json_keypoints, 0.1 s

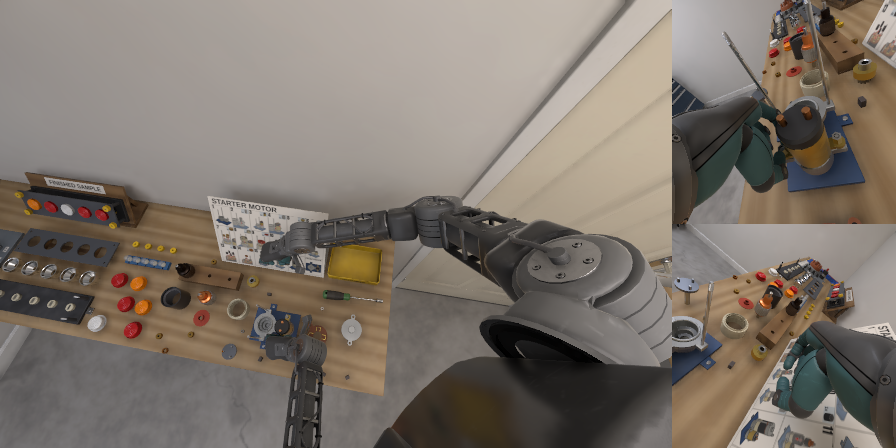R 519 -109 172, 0 1 -100, 77 63 0, 5, tips 18 32 106, 18 62 108, 6 43 74, -10 40 66. L 351 55 67, 12 -11 -99, -68 -73 0, 0, tips 11 -39 106, 24 -55 109, 6 -44 70, -10 -41 62. Base. Camera 200 -46 1027, 28 -32 -90, -75 -66 0
{"right": {"points": [519.2, -109.8, 292.5, 509.3, -116.8, 172.4, 528.6, -101.0, 172.5], "thumb": [17.6, 32.5, 106.5], "index": [18.2, 61.7, 108.1], "middle": [6.2, 43.2, 74.0], "ring": [-10.0, 40.1, 65.7]}, "left": {"points": [337.6, 67.2, 185.4, 344.7, 47.2, 66.9, 358.3, 61.9, 66.9], "thumb": [11.3, -38.5, 106.4], "index": [24.4, -55.4, 109.1], "middle": [6.1, -43.6, 70.5], "ring": [-10.0, -40.9, 61.9]}, "base": [0.0, 0.0, 0.000]}

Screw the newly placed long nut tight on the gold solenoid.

{"right": {"points": [519.3, -109.5, 292.5, 509.3, -116.6, 172.5, 528.9, -100.6, 172.6], "thumb": [17.6, 32.2, 106.6], "index": [18.1, 61.8, 108.1], "middle": [6.1, 43.3, 73.6], "ring": [-9.9, 40.1, 65.8]}, "left": {"points": [337.8, 68.1, 184.2, 344.7, 48.2, 65.7, 358.3, 62.9, 65.7], "thumb": [7.4, -38.0, 106.4], "index": [27.3, -56.0, 108.0], "middle": [6.1, -43.7, 70.1], "ring": [-10.0, -41.3, 61.6]}, "base": [0.0, -0.1, 0.000]}
